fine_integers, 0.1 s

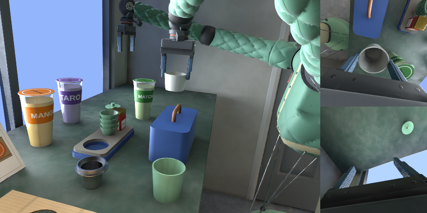R 939 -60 255, 0 0 -100, 0 100 0, 110. L 550 242 203, 1 -1 -100, 99 14 0, 79. Camera 285 1015 327, 36 -89 -29, -92 -40 6
93924,-5999,25477,1,-31399,45,11000,54996,24247,20274,20499,23682,-40,7889

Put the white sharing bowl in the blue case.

93919,-6078,25444,3,-31402,20,11000,56162,29762,20206,20514,23726,56,6910
